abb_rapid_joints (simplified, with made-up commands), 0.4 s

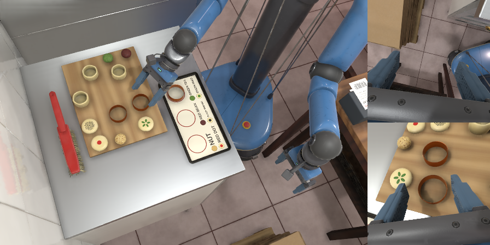R joints -9 -5 109 -16 -59 -158, 560 -197 968, 73 -13 -67, -18 -98 0, 72. L joints 16 12 105 0 -109 135, 503 333 981, 12 3 -99, -49 -87 -9, 94. Torso joints 776. Base. Camera 955 122 1986, -36 -14 -92, -58 81 10
T_ROB_R: MoveAbsJ [-8.7,-5.4,109.5,-16.5,-58.6,-158.2], v10, fine, tool0;
T_ROB_R: g_MoveTo 72.4;
T_ROB_L: MoveAbsJ [15.6,11.8,105.0,0.2,-109.5,134.5], v10, fine, tool0;
T_ROB_L: g_MoveTo 94.0;
Set_torso [776.4];
Set_base [0.0,0.0,0.0];

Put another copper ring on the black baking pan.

T_ROB_R: MoveAbsJ [-6.8,-4.6,108.2,-13.6,-57.4,-162.0], v30, fine, tool0;
T_ROB_L: MoveAbsJ [15.6,11.8,105.0,0.1,-109.5,134.5], v10, fine, tool0;
